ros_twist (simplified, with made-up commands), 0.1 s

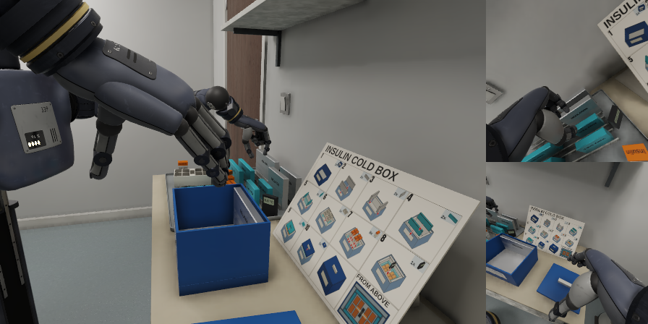R 597 -382 344, -15 38 -91, 93 38 0, 96, tips 15 -12 123, 21 106 124, 4 106 125, -13 107 122, -28 104 102. L 651 284 195, 14 6 -99, -91 -39 -15, 18, tips 15 -24 124, 15 -69 125, 7 -43 74, -10 -40 66, -22 -39 59. Base. Camera 723 -671 435, -12 95 -27, 99 13 2

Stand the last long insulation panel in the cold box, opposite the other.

right_twist: {linear: {x: 0.000, y: 0.000, z: 0.000}, angular: {x: 0.00, y: 0.00, z: 0.00}}
right_gripper: {position: 0.096}
right_thumb: {thumb_x: 0.000, thumb_y: 0.000, thumb_z: 0.000}
right_index: {index_x: 0.000, index_y: 0.000, index_z: 0.000}
right_middle: {middle_x: 0.000, middle_y: 0.000, middle_z: 0.000}
right_ring: {ring_x: 0.000, ring_y: 0.000, ring_z: 0.000}
right_little: {little_x: 0.000, little_y: 0.000, little_z: 0.000}
left_twist: {linear: {x: 0.014, y: 0.237, z: -0.007}, angular: {x: -0.07, y: 0.25, z: 0.00}}
left_gripper: {position: 0.017}
left_thumb: {thumb_x: 0.000, thumb_y: 0.000, thumb_z: 0.000}
left_index: {index_x: 0.000, index_y: 0.000, index_z: 0.000}
left_middle: {middle_x: 0.000, middle_y: 0.000, middle_z: 0.000}
left_ring: {ring_x: 0.000, ring_y: 0.000, ring_z: 0.000}
left_little: {little_x: 0.000, little_y: 0.000, little_z: 0.000}
cmd_vel: {linear: {x: 0.000, y: 0.000}, angular: {z: 0.00}}
